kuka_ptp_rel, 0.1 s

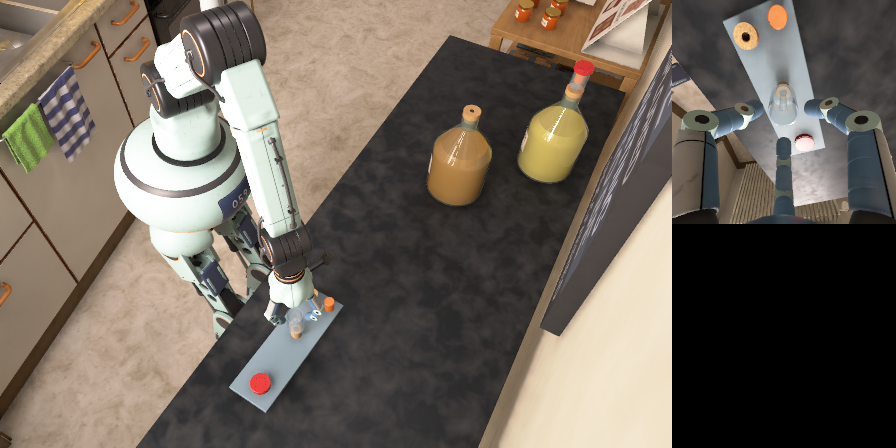R joints 30 37 118 6 21 19, 366 -219 862, 1 0 -100, 57 -82 1, 49, tips 0 -33 146, 28 16 147, -28 16 147. Torso joints 317. Base. Camera 705 -703 1945, -27 54 -80, 90 44 0

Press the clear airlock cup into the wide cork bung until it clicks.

PTP_REL {A1 0.02, A2 1.28, A3 -0.23, A4 0.34, A5 -1.04, A6 -0.38}
GRIP(48.8)
